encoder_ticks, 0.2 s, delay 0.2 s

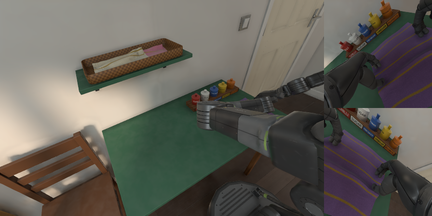R joints 53 74 -96 115 15 -37 80, 377 -319 767, 0 6 -100, 100 5 0, 28, tips 15 27 124, 23 70 125, 6 69 125, -10 40 65, -21 39 58. L joints 63 -1 -107 89 23 -78 103, 380 -130 766, 0 -5 -100, -100 9 -1, 38, tips 15 -19 124, 24 -71 125, 7 -74 126, -10 -40 65, -21 -39 59. Torso joints 323. Base. Camera 47 490 1416, 69 -30 -66, -48 -87 -10
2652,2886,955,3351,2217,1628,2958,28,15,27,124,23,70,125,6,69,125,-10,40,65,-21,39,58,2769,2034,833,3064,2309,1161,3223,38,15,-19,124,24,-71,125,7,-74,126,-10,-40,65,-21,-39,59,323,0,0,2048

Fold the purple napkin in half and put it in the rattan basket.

2651,2894,958,3365,2209,1617,2960,32,15,22,124,24,73,125,6,72,125,-9,40,65,-21,39,59,2771,2036,836,3075,2311,1152,3223,43,15,-17,124,24,-76,125,7,-77,125,-10,-40,65,-21,-39,60,323,0,0,2048
